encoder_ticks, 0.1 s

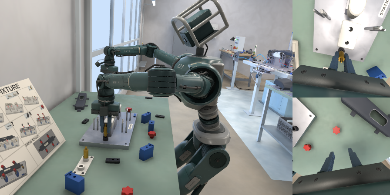R joints 109 41 -108 83 -75 87 -20, 530 -247 138, 0 0 -100, 85 -52 0, 44. L joints 111 59 -117 110 97 -78 -42, 428 282 70, 0 0 -100, -100 -1 0, 17. Torso joints 358. Base. Camera 233 1179 482, 4 -96 -28, -100 -6 7
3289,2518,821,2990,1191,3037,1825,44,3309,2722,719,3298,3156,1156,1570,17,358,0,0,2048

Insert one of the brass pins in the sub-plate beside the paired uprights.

3289,2518,821,2990,1191,3037,1826,44,3301,2722,717,3299,3149,1164,1571,0,358,0,0,2048
